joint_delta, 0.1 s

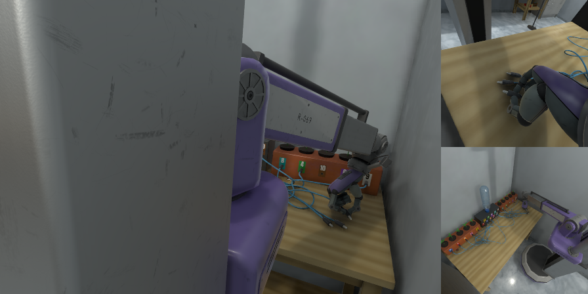R joints 25 75 217 6 -106 -132, 557 -244 17, -22 -28 -94, -42 89 -17, 0, tips 16 36 105, 20 56 102, 7 32 74, -8 28 68, -16 30 58. Torso joints 705. Base. Camera -294 -174 444, 89 35 -30, 38 -92 5

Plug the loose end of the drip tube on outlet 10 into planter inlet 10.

R534494483597554637500t505526479i505479482m500500497r500500497l500500499 B500500500
